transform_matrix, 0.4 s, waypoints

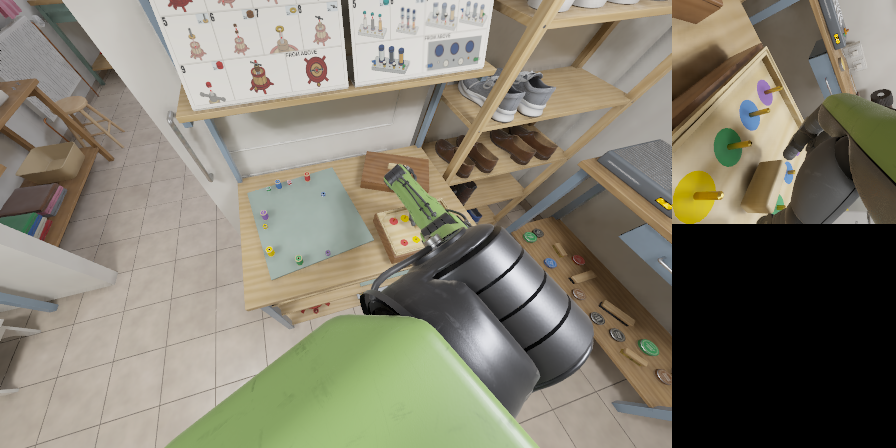R 284 -574 951, -48 15 -86, -33 -94 2, 39, tips 15 10 124, 15 84 126, 6 43 74, -10 40 65. Base. Camera 106 -41 1660, 43 -31 -85, -59 -81 0
matrix: 0.810 -0.332 -0.483 0.284 -0.295 -0.943 0.153 -0.574 -0.507 0.018 -0.862 0.951; gripper: 0.039; thumb: 0.015 0.010 0.124; index: 0.015 0.084 0.126; middle: 0.006 0.043 0.074; ring: -0.010 0.040 0.065
base: 0.000 0.000 0.000

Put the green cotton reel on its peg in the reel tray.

matrix: 0.804 -0.302 -0.512 0.283 -0.280 -0.952 0.123 -0.573 -0.525 0.045 -0.850 0.978; thumb: 0.014 0.010 0.124
